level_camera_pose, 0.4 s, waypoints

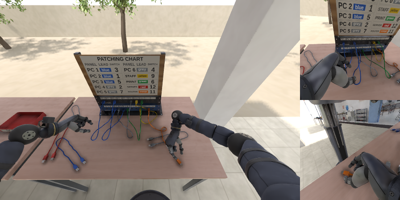R 165 622 219, 38 72 -58, -84 -1 -55, 18, tips 15 24 124, 15 70 125, 7 43 74, -10 40 66, -21 39 60. L -334 478 311, 64 77 9, 14 0 -99, 17, tips 15 -24 124, 15 -70 125, 7 -43 74, -10 -40 66, -21 -39 60. Base. Head 0 42. Camera 1471, 0 67 74, 100 0 0
R541655305538572442416499445018t500500500i500500500m500500500r500500500l500500500 L416619328564577509514500401017t500500500i500500500m500500500r500500500l500500500 B500500500 E500500

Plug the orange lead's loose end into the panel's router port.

R542664300539572442417500444018t500499500i500501500r500500499 L417619328564577509514500401017l500500499
